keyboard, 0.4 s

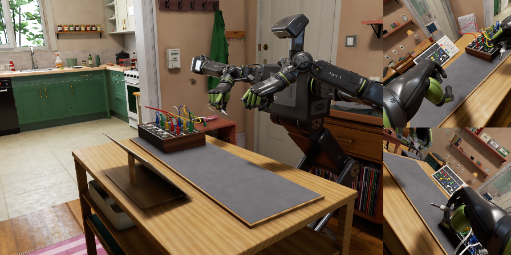R 109 296 1280, -16 93 -33, -46 -36 -81, 2, tips 17 34 106, 18 57 108, 7 45 63, -10 43 56, -22 42 51. L 213 248 1073, -22 96 18, 96 19 19, 12, tips 17 -27 107, 17 -66 108, 6 -43 74, -10 -40 66, -22 -39 59. Base. Camera 450, -1 27 96, 100 3 0

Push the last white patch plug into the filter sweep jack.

R> a36 r7 w69 i3 q10 j12 x2 thumb 0 -2 1 index 0 2 1
